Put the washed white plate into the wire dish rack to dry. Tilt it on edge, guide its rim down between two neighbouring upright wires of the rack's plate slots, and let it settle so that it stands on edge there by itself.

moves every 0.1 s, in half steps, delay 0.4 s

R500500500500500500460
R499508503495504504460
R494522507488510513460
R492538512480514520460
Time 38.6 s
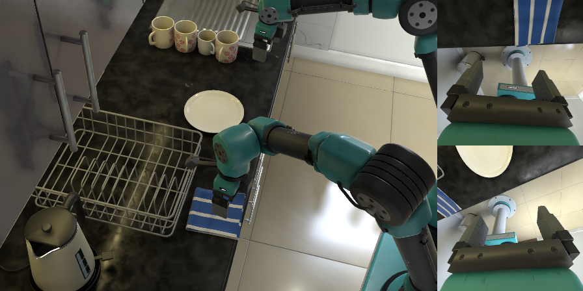C549 R550759576500600500545500589094 L522776452500600501545499589094

R493550515473516525460
R493560522472520528466
R495568526471522530500
R495576527471522530500
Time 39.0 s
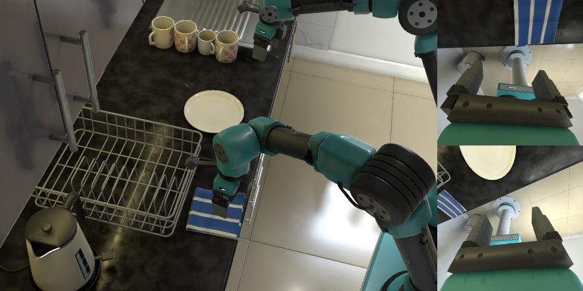C549 R549763577494600494549509586071 L522776452500600501545499589094

R496582529471520530500
R494584528471520530500
R491588527469522531500
R488592524469522531500
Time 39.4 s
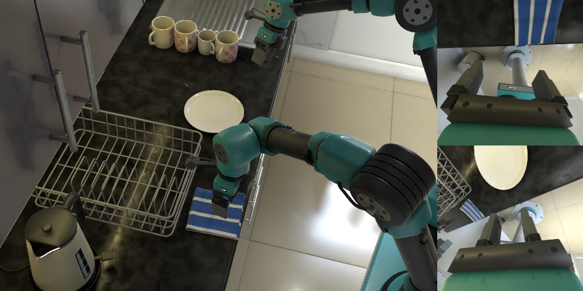C549 R548777582471592475557538573035 L522776452500600501545499589094

R484596521471520530500
R479592512473520530500
R474584504474518527500
R471572498477516524500
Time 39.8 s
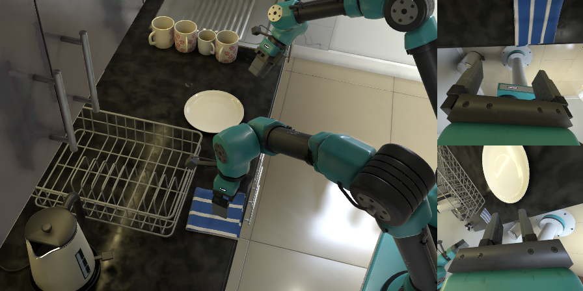C549 R546796587447576463555565552032 L522776452500600501545499589094

R474556493483512517500
R480536493491506510500
hold
R499500498498500501500
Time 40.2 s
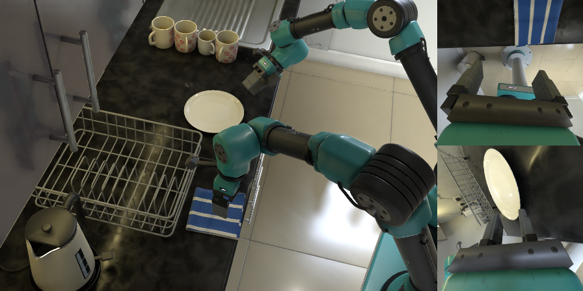C549 R541815590427555458546584530032 L522776452500600501545499589094

hold
hold
R494504496
R486510492
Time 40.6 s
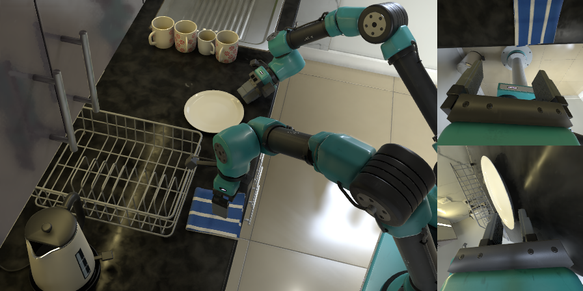C549 R538821589422547459542588523032 L522776452500600501545499589094

R479514489498500501500
R476514488
R476510488
R476506488
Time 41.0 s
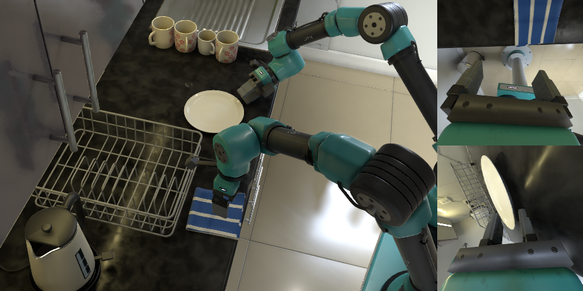C549 R537822588422547458542588522032 L522776452500600501545499589094

R473508485
R475508484
R478508487
hold
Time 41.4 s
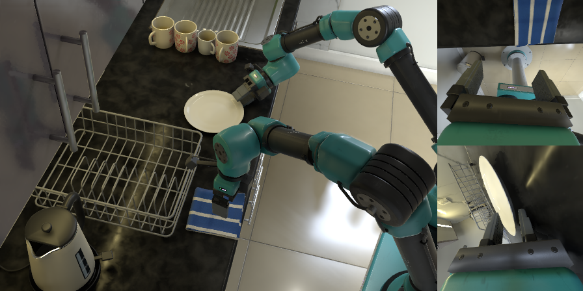C549 R533824586422547458542588521032 L522776452500600501545500589094

hold
R492508495499502503468
hold
R492506495
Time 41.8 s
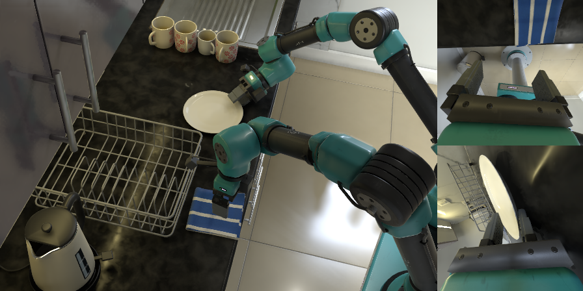C549 R530824584423547458542588522032 L522776452500600501545500589094

R497500499501500502500
R501498502
L500500500
hold
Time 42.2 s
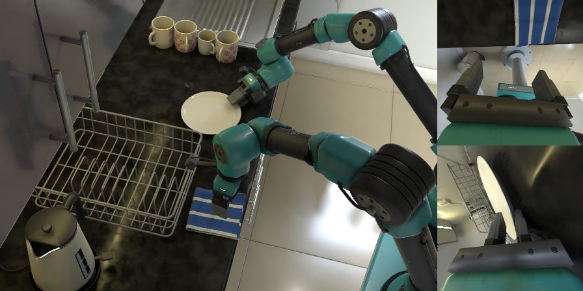C549 R528825583422547458542588521016 L522776452500600501545499589094

R501488502
R501476502
R500466500
R500464500
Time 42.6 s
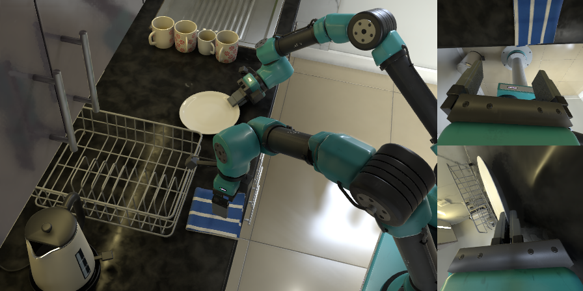C549 R528825583422547458542588522005 L522776452500600501545499589094

R500472500
R500486500
R500496500497500503500
R500498500
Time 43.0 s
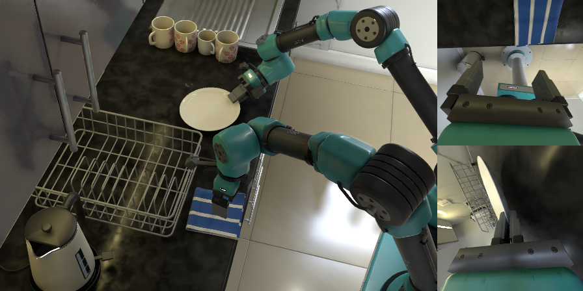C549 R528820583422547458542588522005 L522776452500600501545499589094

hold
R498484501504496505500
R496458501507492508500
R490432497512488510500
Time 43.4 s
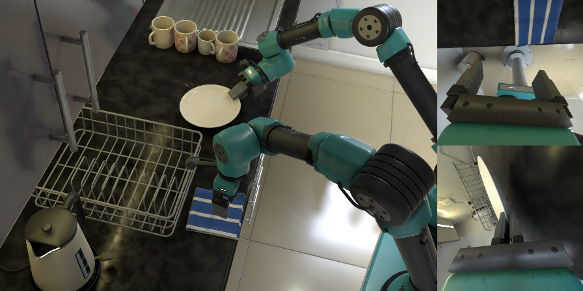C549 R528817584422547458542589521005 L522776452500600501545499589094

R484420491518482513500
R477414483523476517500
R470416477529472519500
R464418469531470520500
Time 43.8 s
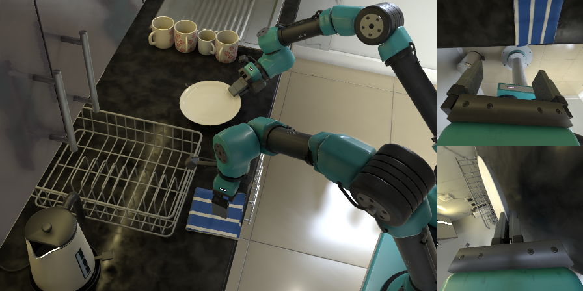C549 R528812584422546457538589527005 L522776452500600501545500589094

R459424460532470522500
R456426451532468522500
R453430445532468522500
R449434438532468522500
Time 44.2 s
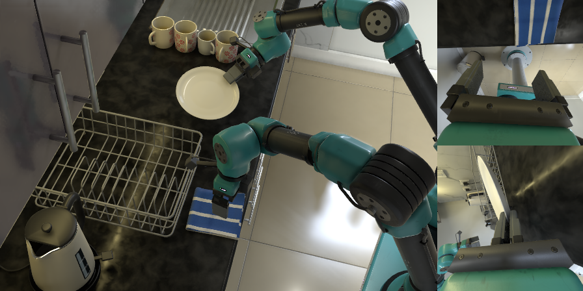C549 R522794579426547451520584550005 L522776452500600501545500589094

R447438433532468522500
R444442425532468522500
R445446423531470520500
R445450416531470520500
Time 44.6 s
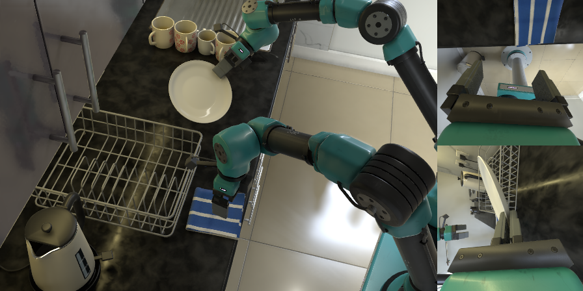C549 R513778568431549446493570571005 L522776452500600501545500589094

R444456414531468520500
R443462412532468522500
R445464412530468523500
R447472411529468521500
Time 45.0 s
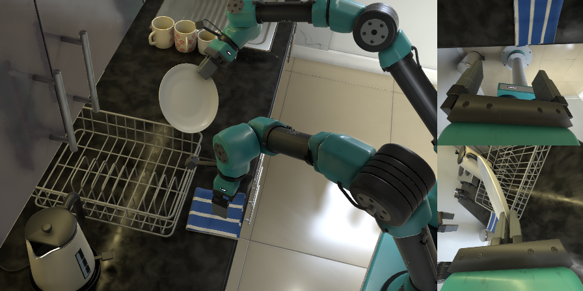C549 R501766552438554443465546582005 L522776452500600501545500589094

R448478408531468520500
R450486408531470520500
R450492408529472519500
R453504411523476517500
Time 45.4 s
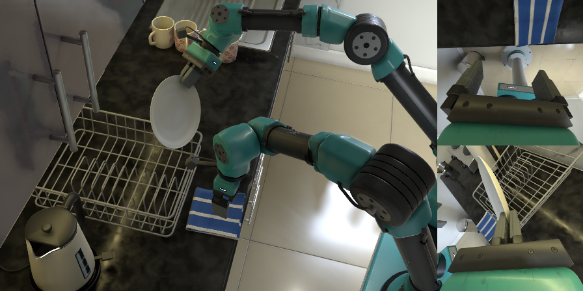C549 R489758532443559442440518578005 L522776452500600501545500589094

R460514417518480514500
R467520431515482511500
R475524445514484510500
R486516469509490507500
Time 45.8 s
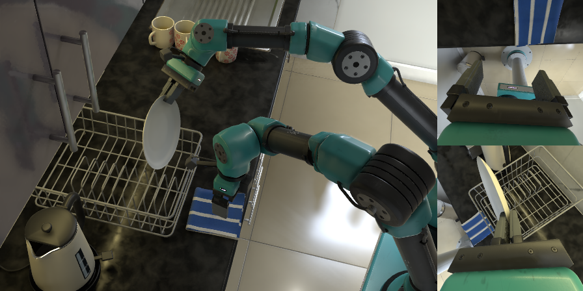C549 R478756512448565445423492563005 L522776452500600501545500589094

R495506487
hold
R500498500
hold
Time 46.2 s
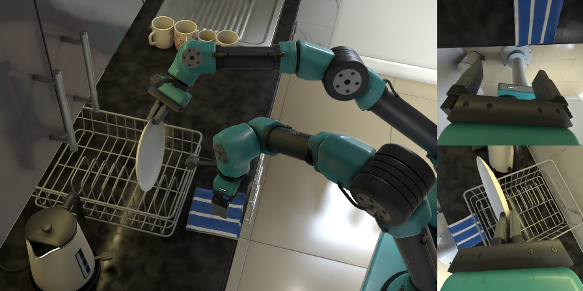C549 R472761498449568447417478551005 L522776452500600501545500589094

R500498500
R500500500
R503508497
R504516494
R506522493
R507528495
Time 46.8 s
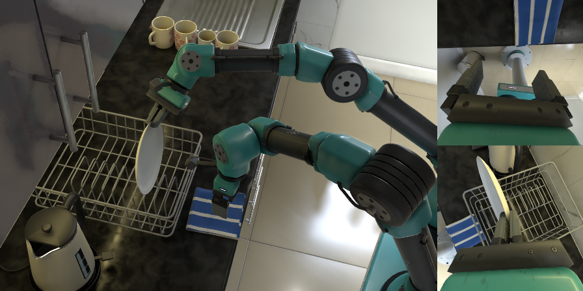C549 R471762497449568447417477550005 L522776452500600501545499589094

R507534497
R506538498
R506540500
R504540500
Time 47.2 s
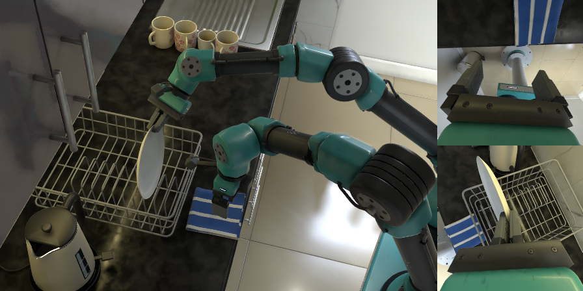C549 R472766496449568447417477550005 L522776452500600501545499589094

R502538499497500499500
R500534500497500497500
R500528500497500497500
R500522500499500496500
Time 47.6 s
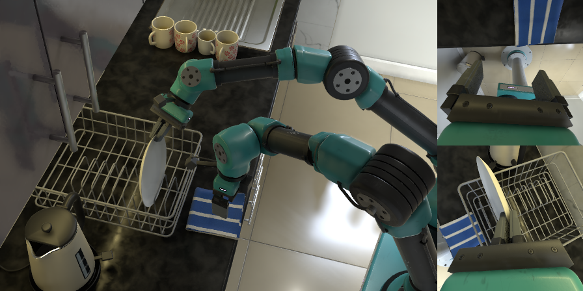C549 R473775496449568447417477550005 L522776452500600501545499589094

R500516500
R501510502
hold
R500500500
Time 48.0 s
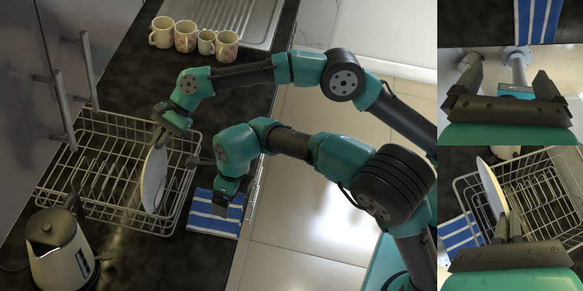C549 R473782496450568446416479550005 L522776452500600501545499589094

hold
hold
R500500500500500500540
R500498500500500500540
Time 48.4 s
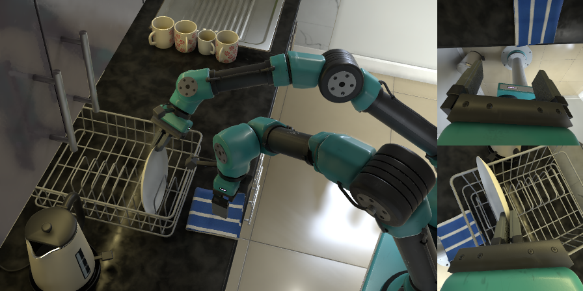C549 R473784496451568446416480551005 L522776452500600501545499589094

R500496500500500500540
R503494501500500500540
R510486509500500500540
R519476521500500500540
R527464531500500500540
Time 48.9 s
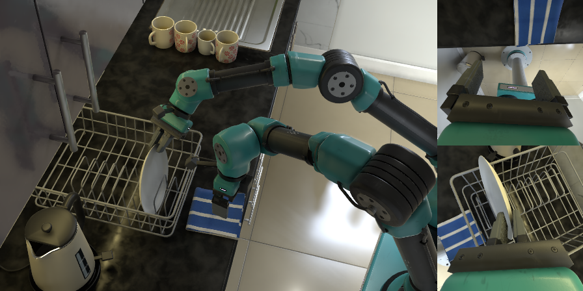C549 R473784496451569446416480550019 L522776452500600501545499589094

R533454537499500498539
R536446538
R535446536
R529450532
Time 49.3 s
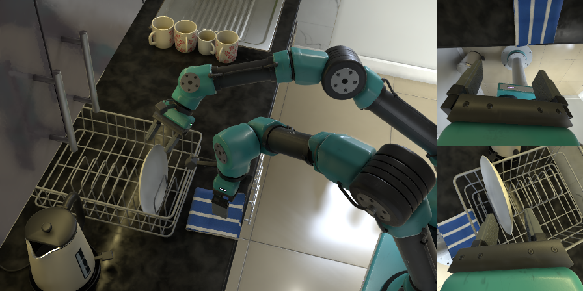C549 R475780498451569446416480551055 L522776452500600501545499589094

R522464524
R511480513
hold
hold
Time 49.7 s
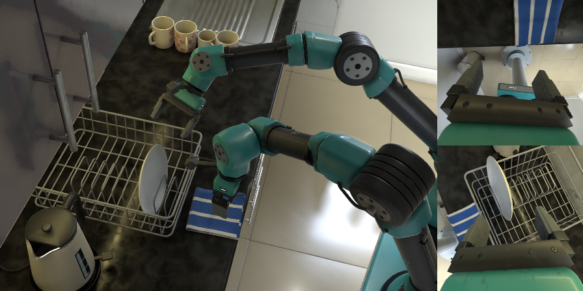C549 R483769506451569446416480551091 L522776452500600501545499589094

hold
hold
hold
hold
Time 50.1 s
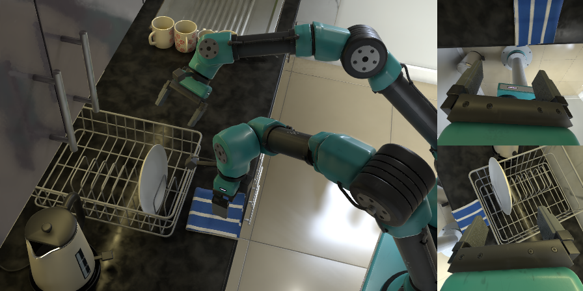C549 R486764509451569446416481551094 L522776452500600501545499589094

hold
hold
hold
hold
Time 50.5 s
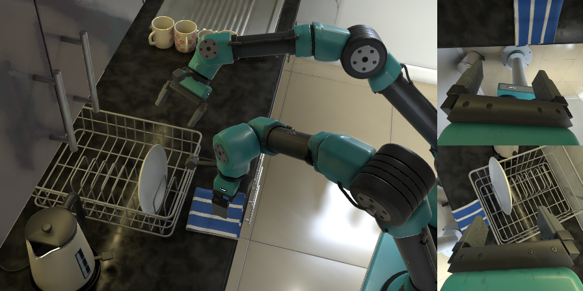C549 R485764509452569446416481551094 L522776452500600501545499589094

hold
hold
hold
hold
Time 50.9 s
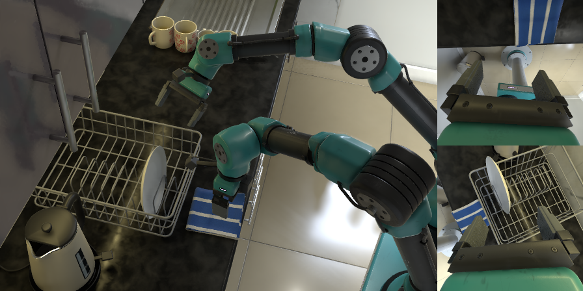C549 R485764509452569446416481551094 L522776452500600501545499589094

hold
hold
hold
hold
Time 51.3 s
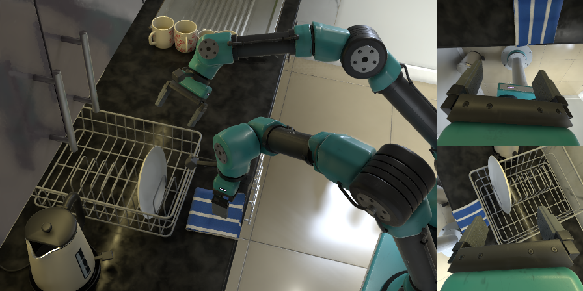C549 R485764509452569446416481551094 L522776452500600501545499589094

hold
hold
hold
hold
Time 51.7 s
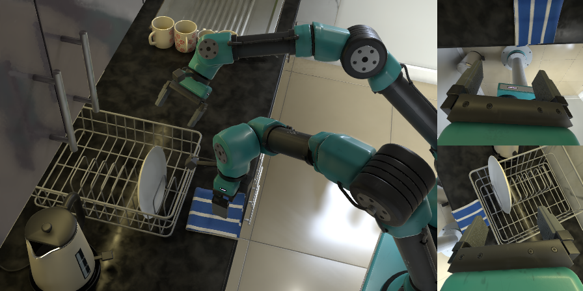C549 R485764509452569446416481551094 L522776452500600501545499589094

done
